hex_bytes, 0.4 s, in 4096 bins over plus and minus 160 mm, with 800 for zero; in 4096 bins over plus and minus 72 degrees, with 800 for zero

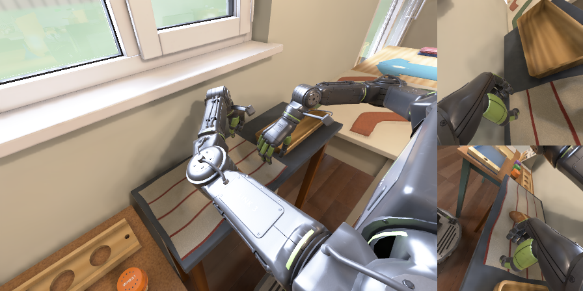R 174 482 501, 0 100 0, -87 0 -50, 40, tips 15 19 125, 21 73 125, 4 74 125, -12 74 122, -28 78 109. L 50 478 656, -2 100 2, -51 1 -86, 33, tips 15 -23 124, 21 -71 125, 4 -71 125, -12 -72 122, -27 -74 109. Base. Camera 532, -3 64 77, 100 4 0

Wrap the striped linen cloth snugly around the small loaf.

82B7C88F17F9802807A5680183D7FB7FF7E38008007E97FF8008008008027CC7FF81180B8FF7F6826800A6D800800800800800800800800800800800800800800800800800800
